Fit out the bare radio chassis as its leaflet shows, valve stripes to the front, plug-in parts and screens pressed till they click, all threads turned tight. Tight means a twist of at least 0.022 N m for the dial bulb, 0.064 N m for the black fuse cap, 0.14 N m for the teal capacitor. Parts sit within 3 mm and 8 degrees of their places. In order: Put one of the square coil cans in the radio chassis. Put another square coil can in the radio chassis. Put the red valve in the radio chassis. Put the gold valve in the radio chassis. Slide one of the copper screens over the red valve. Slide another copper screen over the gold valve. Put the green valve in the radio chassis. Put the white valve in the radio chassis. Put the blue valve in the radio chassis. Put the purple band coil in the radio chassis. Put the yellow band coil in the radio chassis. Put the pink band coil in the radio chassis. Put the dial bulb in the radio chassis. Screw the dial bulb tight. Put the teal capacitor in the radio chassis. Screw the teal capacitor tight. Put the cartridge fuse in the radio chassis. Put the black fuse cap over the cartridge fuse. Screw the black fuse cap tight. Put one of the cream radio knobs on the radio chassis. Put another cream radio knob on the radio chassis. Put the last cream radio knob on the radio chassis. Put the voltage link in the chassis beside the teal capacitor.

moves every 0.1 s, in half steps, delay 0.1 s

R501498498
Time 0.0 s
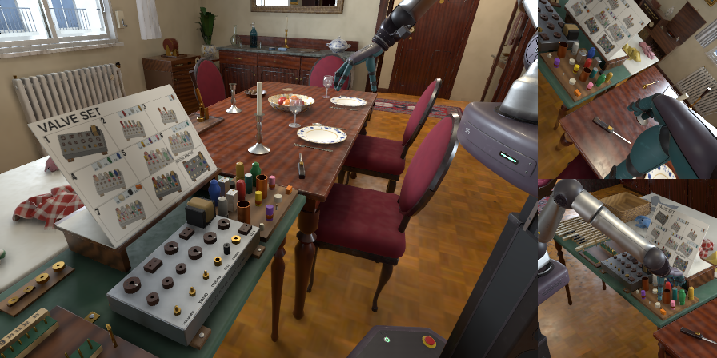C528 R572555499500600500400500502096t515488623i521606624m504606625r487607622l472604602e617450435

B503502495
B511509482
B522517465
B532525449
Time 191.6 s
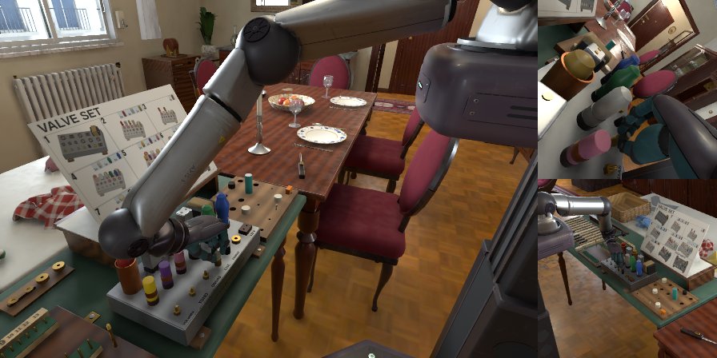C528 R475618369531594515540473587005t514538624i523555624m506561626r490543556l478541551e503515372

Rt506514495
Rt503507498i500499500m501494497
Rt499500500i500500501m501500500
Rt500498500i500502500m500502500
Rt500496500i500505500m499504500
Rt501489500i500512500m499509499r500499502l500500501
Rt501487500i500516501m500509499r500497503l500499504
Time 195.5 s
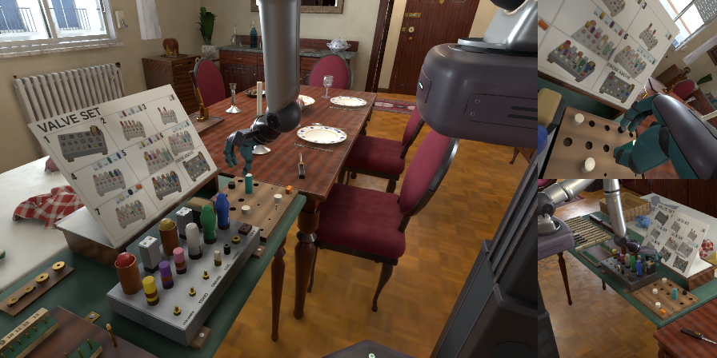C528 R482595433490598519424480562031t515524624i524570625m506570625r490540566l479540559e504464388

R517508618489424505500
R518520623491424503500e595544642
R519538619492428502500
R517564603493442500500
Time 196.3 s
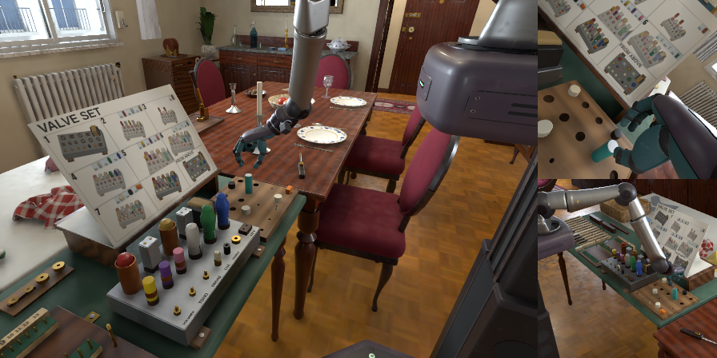C528 R487611464483599500402483505031t515524624i524570625m506570625r490540566l479540559e526484426

R500522500
hold
hold
hold
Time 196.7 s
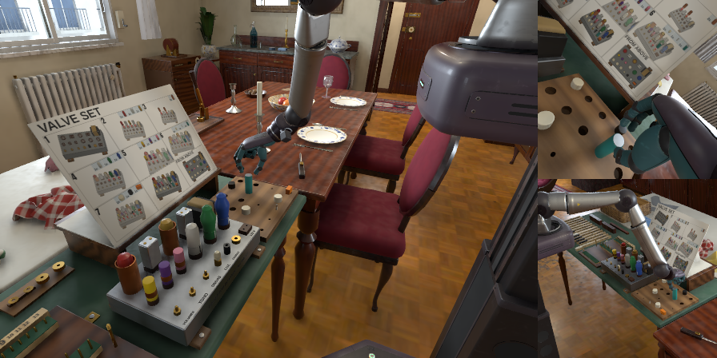C528 R487615465483599501402483504031t515524624i524570625m506570625r490540566l479540559e528491427

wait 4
R501510498
R501522498
R502532497
R501530498
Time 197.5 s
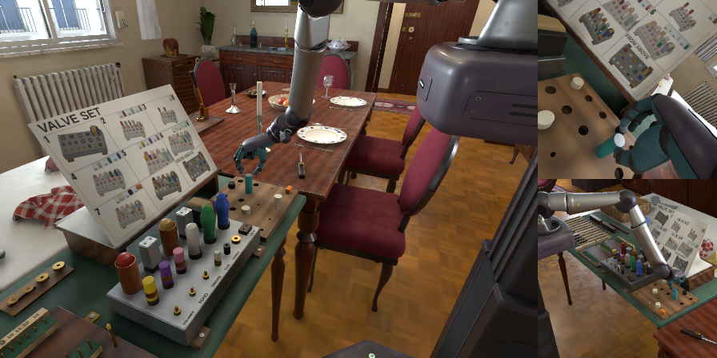C528 R486616465483599501402483504031t515524624i524570625m506570625r490540566l479540559e528492427

R501520498
R501510498
hold
hold
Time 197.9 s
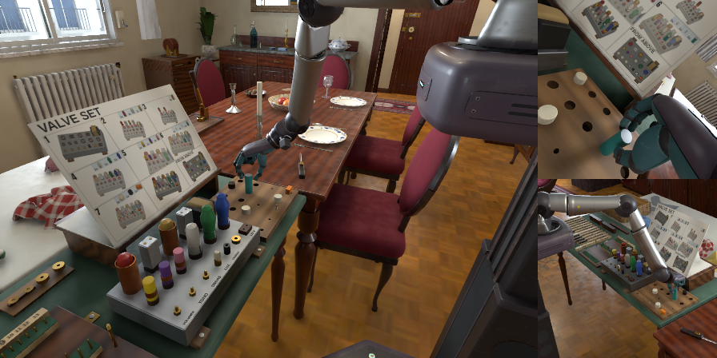C528 R486621464483599501402483504031t515524624i524570625m506570625r490540566l479540559e529496427

hold
Rt500505500i500496500m500495500
hold
Rt500505500i500496500m500495500
Rt500501500i500501500m501500500
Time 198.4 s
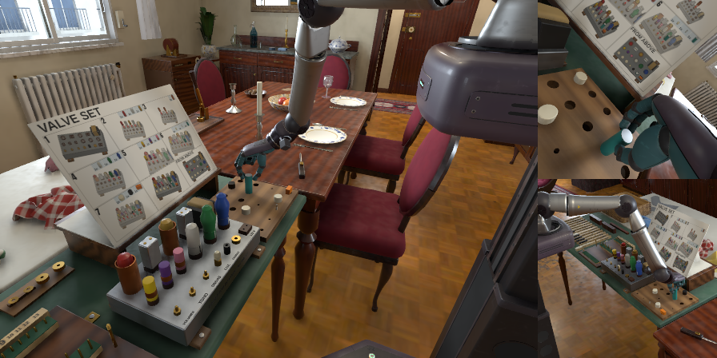C528 R486621464483599501402483504023t515528624i524566625m506566625r490540566l479540559e529496427

Rt500506498i500498499m500497499
Rt501514496i499494499m500494498r500500497l500500497
Rt501511497i499495499
Rt501511497i499495499m500494498r500500497
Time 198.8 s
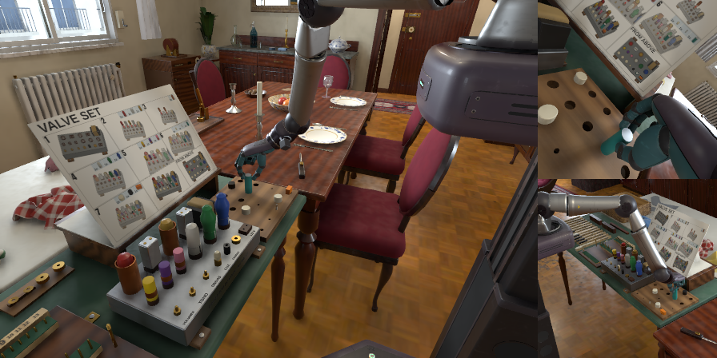C528 R486621464483599501402483504019t515531624i523565625m506565625r490540564l479540558e529496427

R503490499t501512496i499494498r500500497l501501498
R503474499t501513496m500493497l501501498
R501452491499498502500r500500497l501501498
R501428477499494502500r500501497l500500498
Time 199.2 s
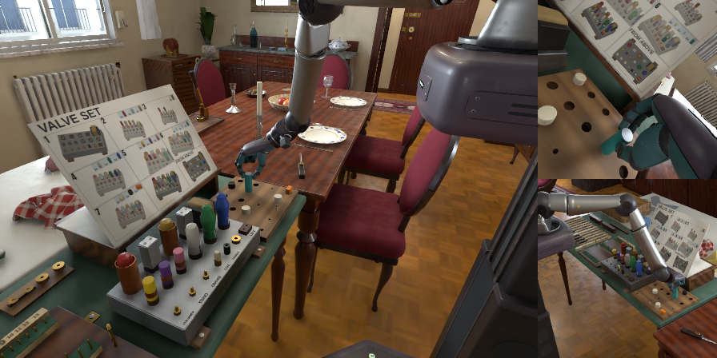C528 R486619465483598501402483504018t516531624i523564625m506564625r490540561l479541555e528495427

R499418451500480500500
R497420423500458500500r500501498l500500498
R496436398500436500500t501515495i499493498m499492497r500501498l500501498
R496454381498424499500t501517495i499492498m499491497
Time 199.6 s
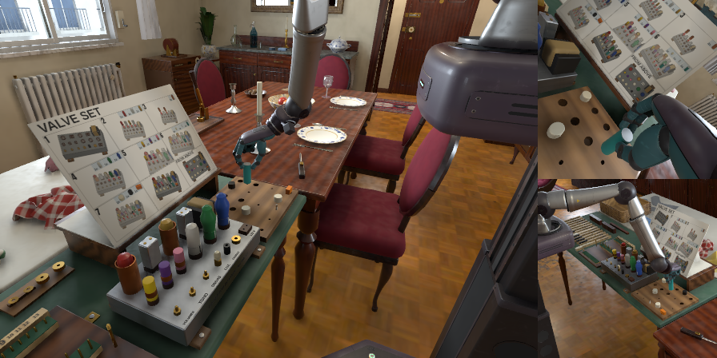C528 R486606456482598499402482491018t516531624i523564625m506564625r490541558l478541553e525483425

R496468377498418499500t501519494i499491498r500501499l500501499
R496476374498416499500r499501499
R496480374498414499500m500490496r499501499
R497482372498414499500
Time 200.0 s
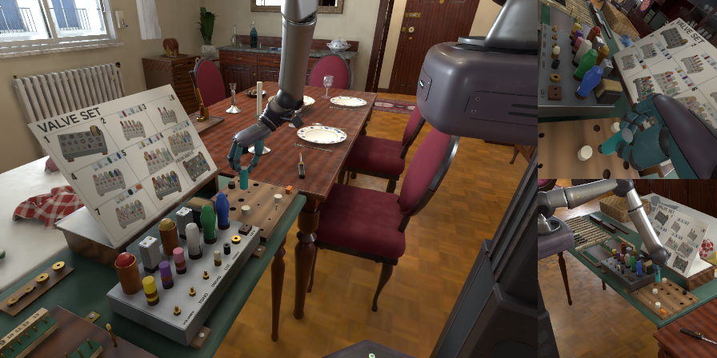C528 R485601436485598491416483448017t515532624i523564625m506564625r490542556l478542551e519478418

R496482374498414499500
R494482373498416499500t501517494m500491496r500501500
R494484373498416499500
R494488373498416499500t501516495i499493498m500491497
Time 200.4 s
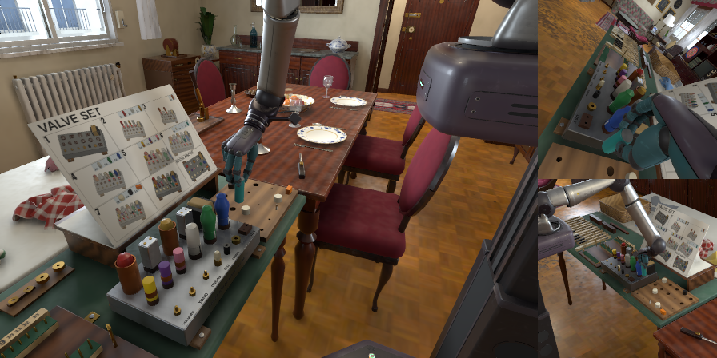C528 R485598416491599485449483416017t515532624i524563625m506564625r490543556l478542551e511476407

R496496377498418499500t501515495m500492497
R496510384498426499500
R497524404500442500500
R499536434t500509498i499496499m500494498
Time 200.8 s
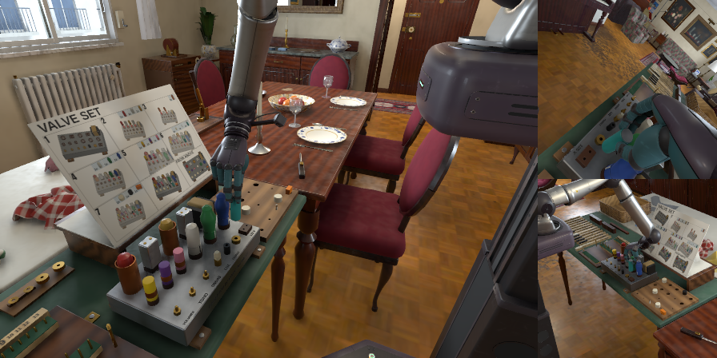C528 R484598395499598483491483402017t515532624i524563625m506564625r490543556l478542551e503476393

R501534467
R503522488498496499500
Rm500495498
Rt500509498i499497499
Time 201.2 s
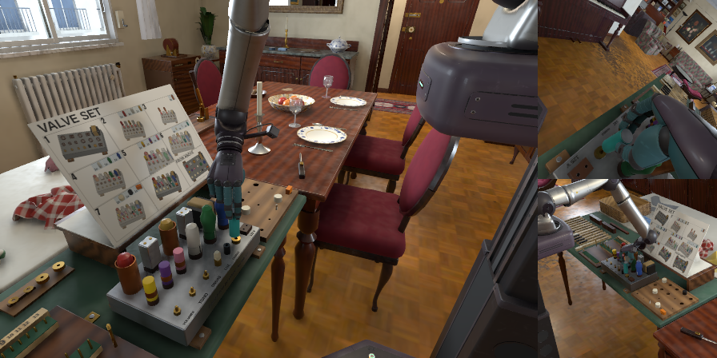C528 R484603389501598483501483402018t515531624i524563625m506564625r490543556l478542551e501481387

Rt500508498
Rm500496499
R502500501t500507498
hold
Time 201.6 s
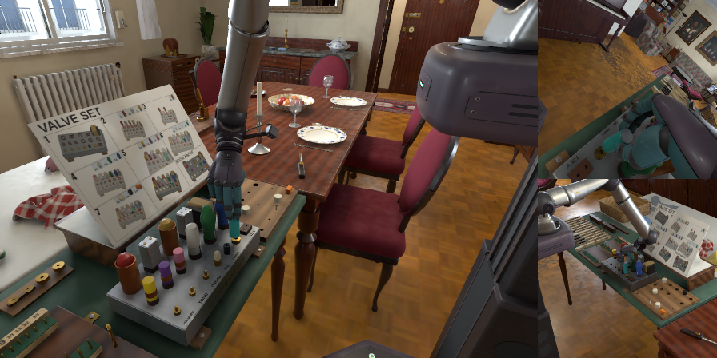C528 R484603389501598482502482402018t515531624i523564625m506564625r490543556l478542551e501482387

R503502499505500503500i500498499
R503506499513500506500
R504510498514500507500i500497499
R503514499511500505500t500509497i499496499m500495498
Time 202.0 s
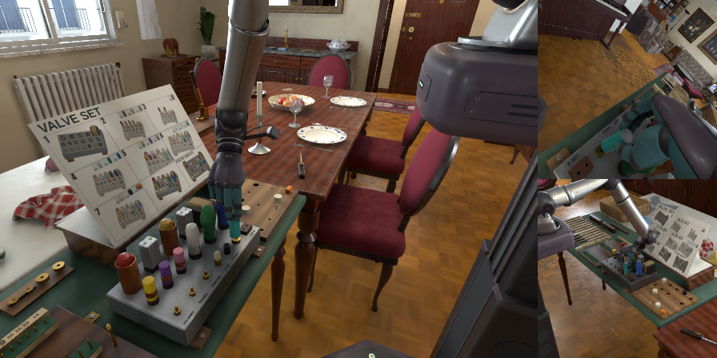C528 R484604389499599486502486401018t515531624i524564625m506565625r490543556l478542551e501481386

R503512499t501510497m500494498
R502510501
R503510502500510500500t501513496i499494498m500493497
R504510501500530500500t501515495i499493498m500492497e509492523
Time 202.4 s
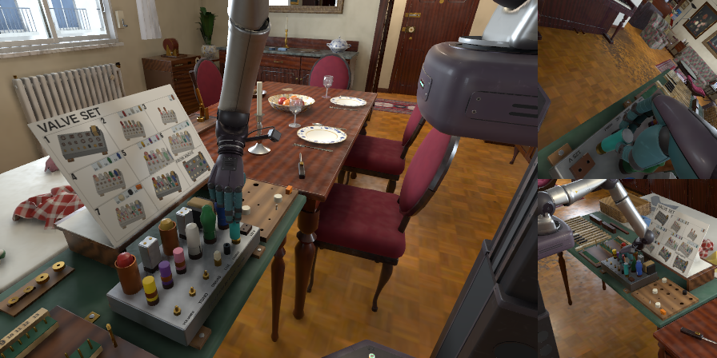C528 R484605389498599489502489401018t515531624i523564625m506564625r490543556l478542551e500480385

R507508500500560500500t501517495i499492498m499491497
R508508498500592500500t502518494i499492498m499490497
R510508500500616500500
R510508500501628498500t503518494
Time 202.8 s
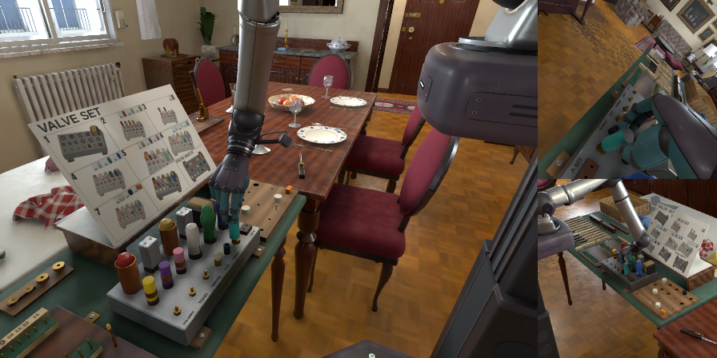C528 R484606389493599490468489406017t514532623i524563624m506565625r490543556l478542551e502477390

R510508500501628498500
R509508497499624497500e520486535
R509508497499620497500e504498508
R508508496501618498500
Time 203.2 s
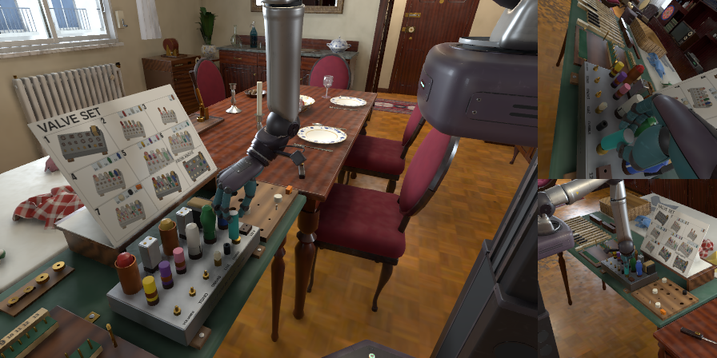C528 R484606389489599496414488450017t514532623i524563624m506565625r490543556l478542551e507471399

R508508496501616498500
R508508496501614498500
R508508496501614498500
R506508494502616497500t504517495i498491498m500489496
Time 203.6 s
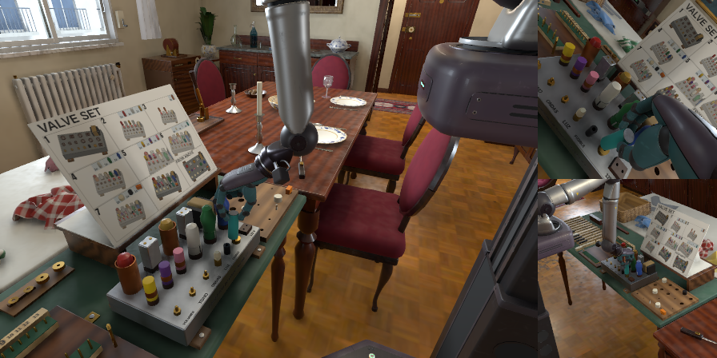C528 R484606389489599502401489505017t514532623i524563624m506565625r490543556l478542551e505471395

R506508494502618497500
R504508493501618498500
R504508493501620498500e484516456
R503508495501624498500e490522476
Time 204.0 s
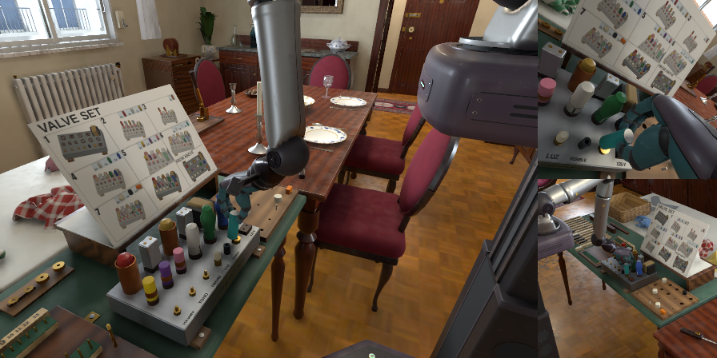C528 R484606388493599509430489570017t515532624i523563625m506564625r490543556l478542551e501472385

R502508497499628497500e495530497
R502508497499632497500t503516495i499493497m500491496e500538517
R501508498499632497500
R500506500499634497500
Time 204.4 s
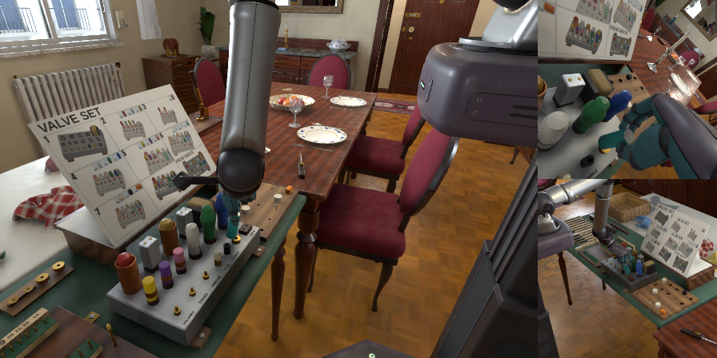C528 R483606388501599511494489599017t516532624i523563625m506564625r490543556l478542551e500475383

R502500501498622499500
R502498501498600499500t502518495i498491498m500490496
R502496501498570499500
R502492501
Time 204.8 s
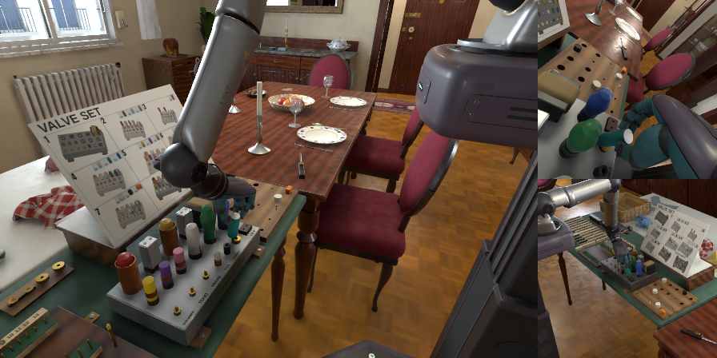C528 R483607388508599508556489582017t517532624i523563625m506564625r490543556l478542551e502483389

R503492502498516499500t500516494i499492497
Rt499509498i499495499m500495498r500500499l500500499
Rt498506498i500497499m500496498
R502498501
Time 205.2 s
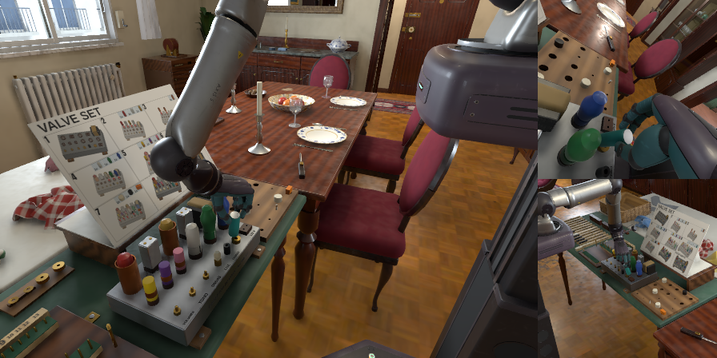C528 R483606388509599506565490575018t516531624i523563625m506564625r490543556l478542551e502485391

Rt499506498i500498499m500496498
Rt500507498r500500501l501500501
Rt500510497i499497499m500495498
Rt501513497i499495499m499493498
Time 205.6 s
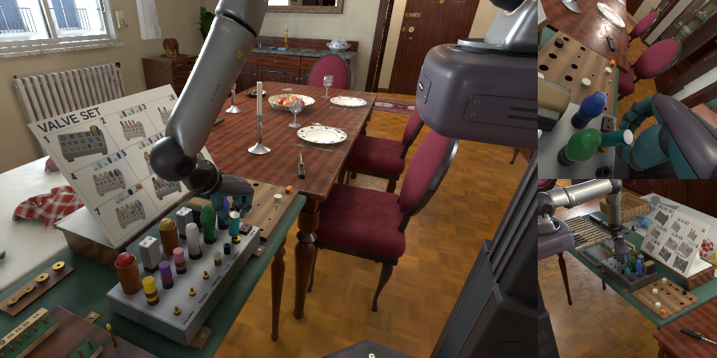C528 R483606388509599506565489575018t515530624i524563624m507564625r490543556l478542551e502485392

R504500501t501513496m499493497
R505500503
Rt500511497m500493497
hold
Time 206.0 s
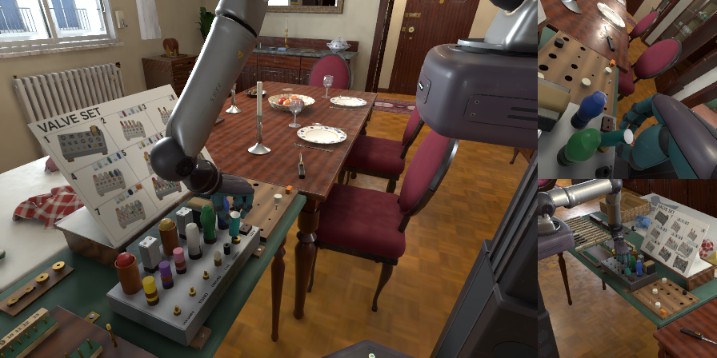C528 R483606388509599506565489575017t516531624i524563625m506564625r490543556l478542551e502485392

hold
R503496499
R503492499
R503488499t500510497i499496499m500494498
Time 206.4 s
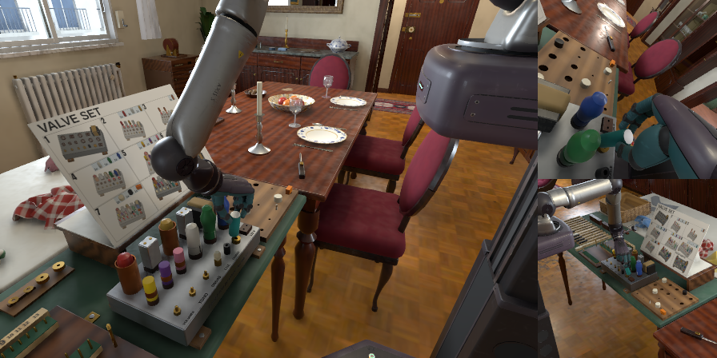C528 R483606389509599506565490575018t515531624i524563625m506564625r490543556l478542551e503484392

R502486501500498500500
R502490501497484498500
R501494503494464494500t500509498
R502498501489436488500
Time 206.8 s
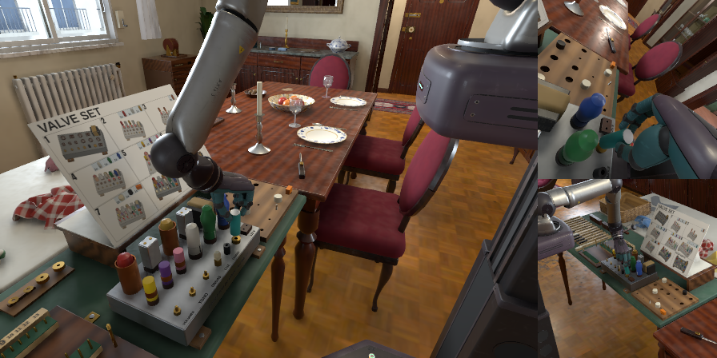C528 R483604389509599506562490578018t515531624i524563625m506564625r490543556l478542551e503483392

R502498501485414483500
R501498498486400478500
R498498499489394478500
R501500496492394480500t500511497
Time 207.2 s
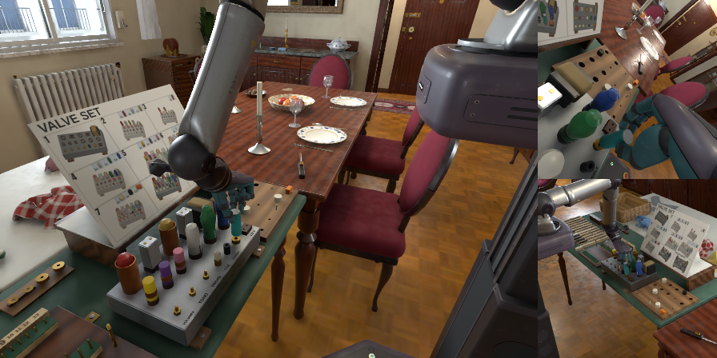C528 R483604389517598505518492598018t515530624i524563625m506564625r490543556l478542551e502479390

R503500495496394485500
R506500494498394492500
R508498496499392497500
R509498497500394500500
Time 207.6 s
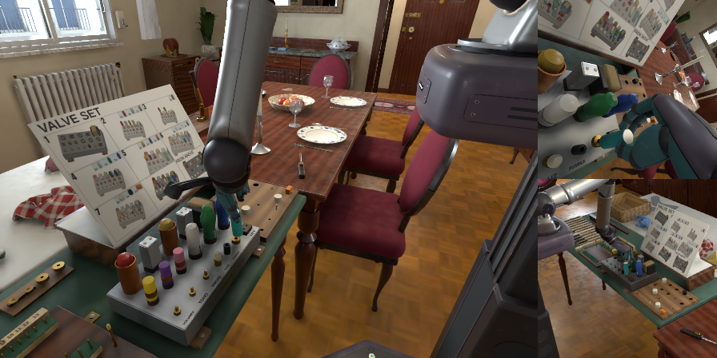C528 R483604388520597514458495590018t515531624i524563625m506564625r490543556l478542551e502473386

R511498495500394500500e503482499
R511498498500394500500t500509497m500495498e508490520
R510498500499394502500
R511498502499392502500
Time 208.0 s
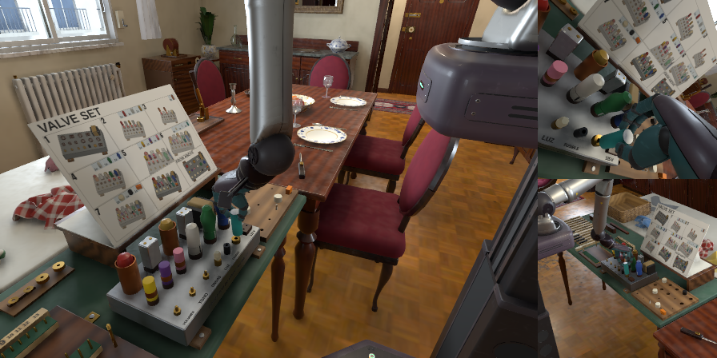C528 R484604388511597523417496556018t515531624i524563625m506564625r490543556l478542551e502469385

R511500502497392501500t500513496i499495498m500493497
R509500504497392501500t501516495i499493498m500492496
R508500506497394501500t501517495m500491496
R507498507498394503500t501519494i499492498
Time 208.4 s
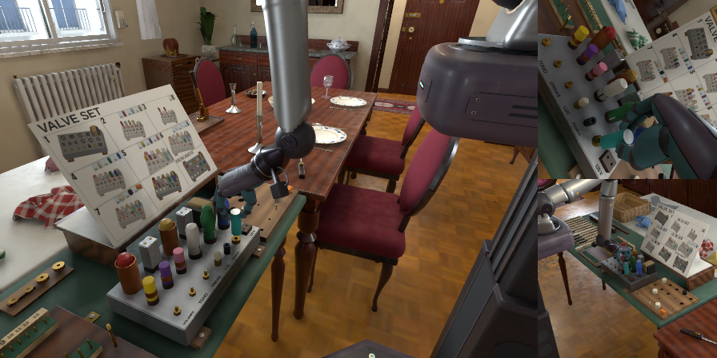C528 R485604388494597524401496490017t515531624i524562624m506564625r490543556l478542551e505468393

R506498509498396503500m500491496
R506498509499398502500t501518494
R503498509499400502500t501516495i498493498m500491497
R503498509500400500500t501515496i498494498m500492497
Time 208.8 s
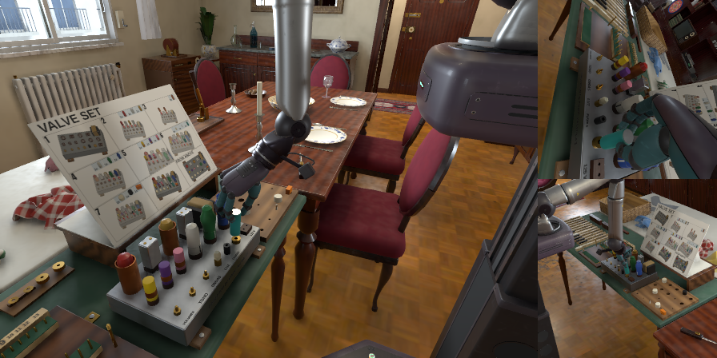C528 R485604388481597516423496436017t515531624i524562625m506564625r490543556l478542551e511467404

R500498510500402500500t501514496e491510489
R500498507498412499500t501513496i499494498m500493497e479512471
R499500504498430499500t501512496i499495498
R501500503498456499500t501511497m500494498
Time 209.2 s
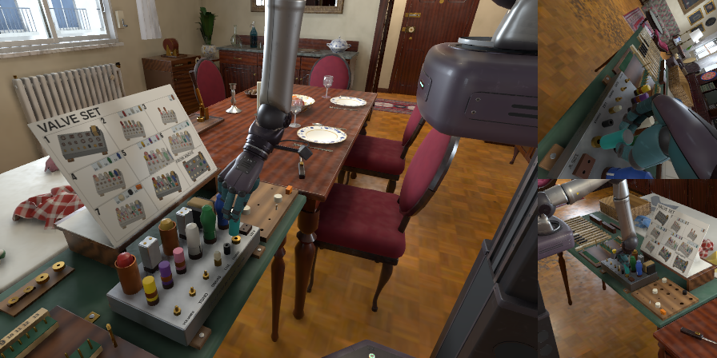C528 R485604389475597504467496406017t515531624i523562625m507564625r490543556l478542551e511467405

Rt501510497i500496499m500495498
hold
R500498500t501511497m500494498
hold
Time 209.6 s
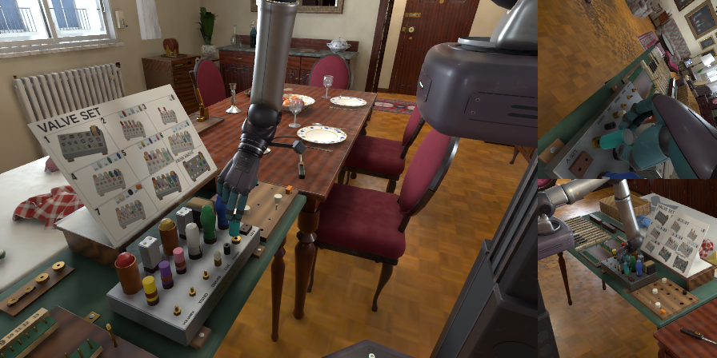C528 R485604389476597500480495402018t515531624i524563625m507564625r490543556l478542551e509469402

hold
hold
hold
R500498500
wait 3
R500500500500500493500t501510498m499494498
R500500500499500487500
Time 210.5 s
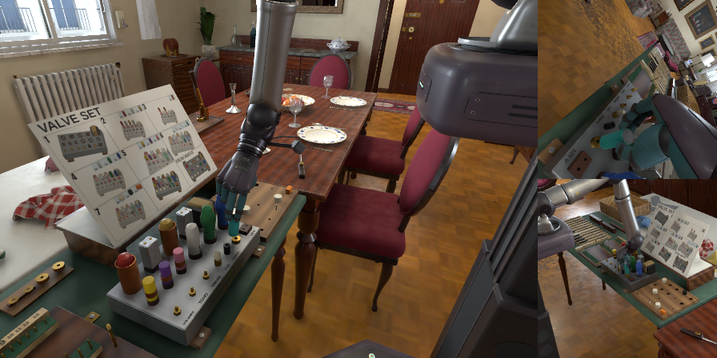C528 R484604389476597500480495402018t515531624i524563625m507564625r490543556l478542551e509469402

R500502500498500484500
R500502500498500484500t501509497i499496499m500495498
R500500500t500507498i499497499
Rt500506498m500496498
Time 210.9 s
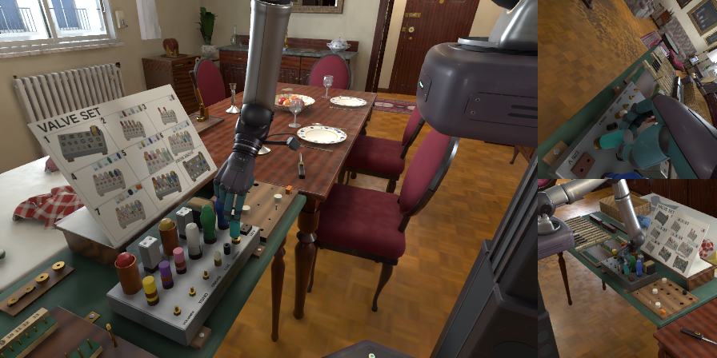C528 R484605389484599499480496402018t515531624i524563625m506564625r490543556l478542551e507469399

R500498500499500497500t500507498m500496499
Rt501509498
Rt501511497i499496499m500495498
Rt501511497m500494498
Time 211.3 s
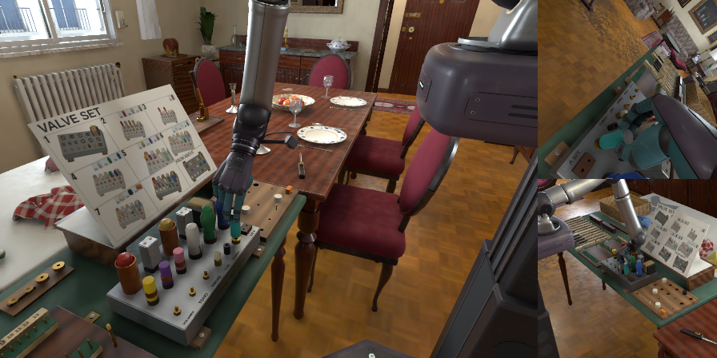C528 R484605389486599499480496402018t515531624i524563625m506564625r490543556l478542551e507470397

R503500499
R506502499503500502500t500510497
R506504499
R503506499
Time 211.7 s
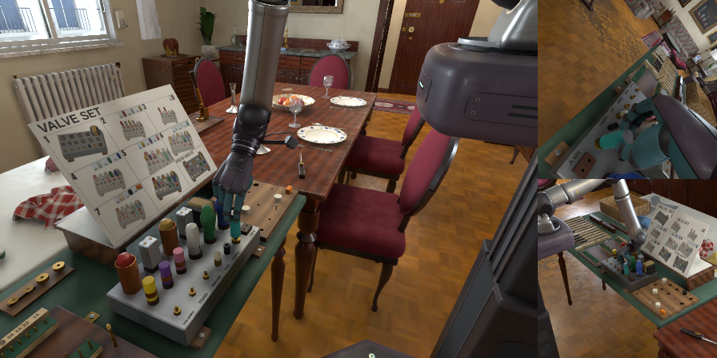C528 R484605389486599500480497402018t515531624i523563625m506564625r490543556l478542551e507470397

R503506499
R503508499499500502500t500509498m500495498
R503506499499510502500
R506504499499530502500
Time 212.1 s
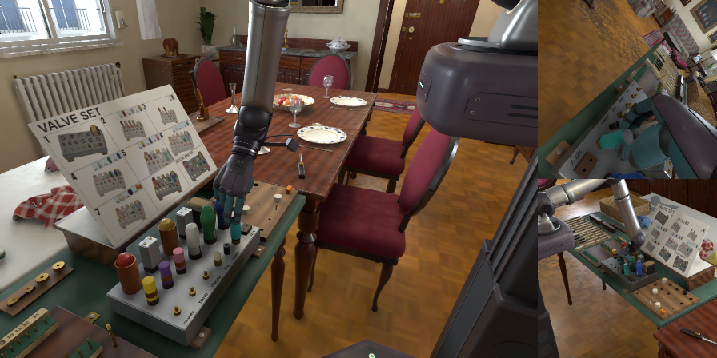C528 R485606389485599501479497402018t515530624i523563625m506564625r490543556l478542551e507470397

R504502498500558500500t501511497m500495498
R504502498500584500500
R502502497500600500500t503513496i499495498m500494497
R502502497500602500500e523494535
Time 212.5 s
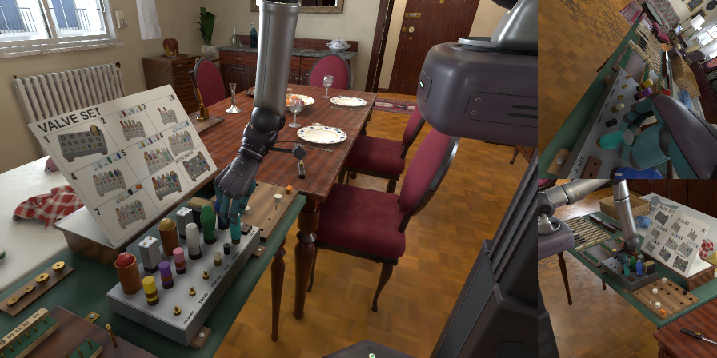C528 R485606389485599505449497414018t514530624i523562625m506564625r490543556l478542551e509469403

R502502497501600498500t502514496m500493498
R502502497501598498500t502518494i499493498m500491497
R501500496501600498500t502519494i499492498
R501500496500604500500t503519494
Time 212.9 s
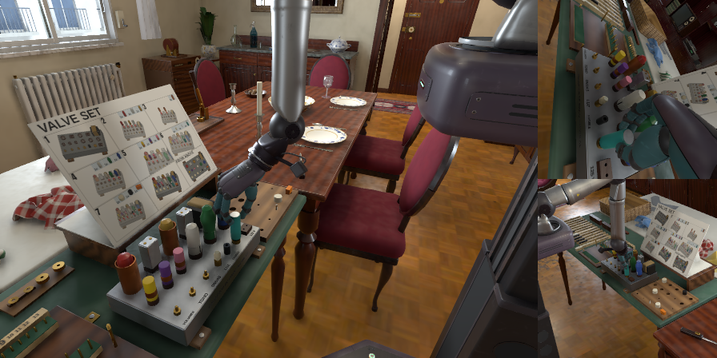C528 R484606389491599512411497455017t514531624i523562624m507564625r490543556l478542551e511468406

R501500496503598499500
R499502497503584499500t503518495i499494498m499491497
R501498498503560499500t503516495m499492497
R501494498t503515495i499495498
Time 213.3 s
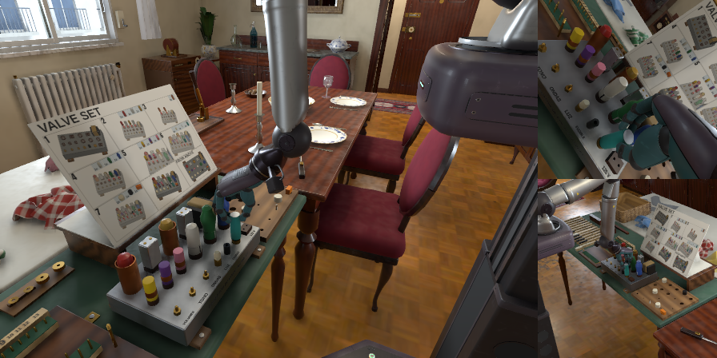C528 R484606388498599515400497507017t514531624i524562624m507564625r490543556l478542551e506469396

R503492499t503513496m500493497
R501492498500504500500m500493498
hold
R501494498t503514496m499492497
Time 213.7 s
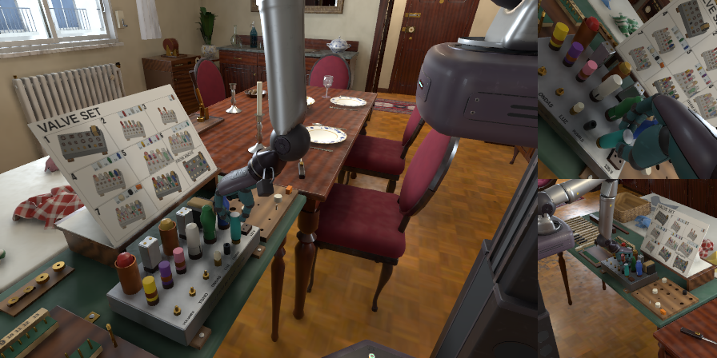C528 R484606388500599515401498516018t515531624i524563624m507565625r490543556l478542551e504469392

hold
hold
Rt501507498i499497499m500496498
R503496499499496502500t499500500i501500500m501500500
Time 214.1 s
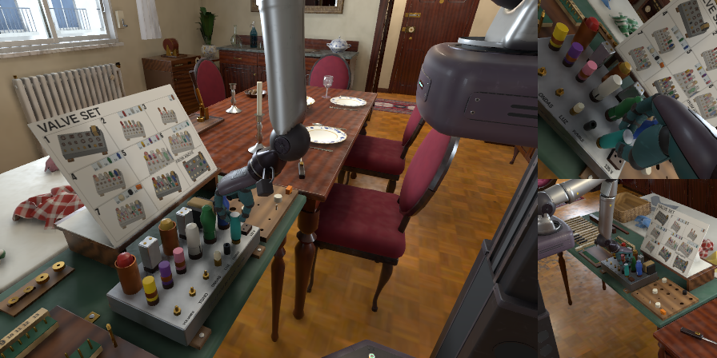C528 R484606388500599515401498517017t515531624i524563624m506564625r490543556l478542551e504469392

R504496501499482502500t500498500i500502500m500502500
R506496502498466503500t500497500i500504500m500504500
R507498504497442505500
R506500506494424506500t500497500i500501500
